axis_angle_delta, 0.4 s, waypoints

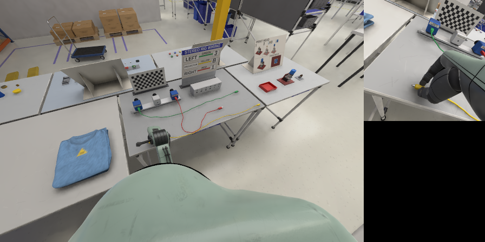R 507 36 28, 0 23 -97, 99 -10 -3, 0, tips 19 46 149, 23 70 152, 8 53 77, -14 50 70. Base. Head -20 54. Camera 99 -25 748, 55 -20 -81, -35 -94 0

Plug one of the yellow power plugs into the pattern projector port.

position: 3.1 -1.5 4.0; rotation: 0.01 -0.01 -1.00 12.5; thumb: 0.4 1.3 -0.4; index: 0.1 -1.5 -0.5; middle: 0.0 0.1 -0.1; ring: 0.0 0.1 -0.2
base: 0.0 0.0 0.0
